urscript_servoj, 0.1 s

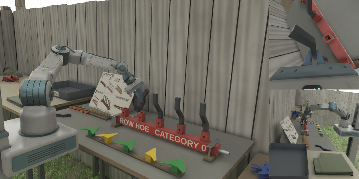R joints -48 69 -79 98 63 42 79, 670 -84 187, 33 -46 -82, -76 38 -52, 15. Torso joints 522. Base. Camera -414 -930 552, 75 63 -22, 65 -76 2
servoj([-0.8298, 1.2075, -1.3706, 1.7042, 1.1060, 0.7399, 1.3820])
rq_move(220)
set_torso([0.522])
set_base([0.000, 0.000, 0.0000])

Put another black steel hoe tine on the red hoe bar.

servoj([-0.9221, 1.2609, -1.4744, 1.7694, 1.0233, 0.7064, 1.4066])
rq_move(254)
set_torso([0.523])
set_base([0.000, 0.000, 0.0002])
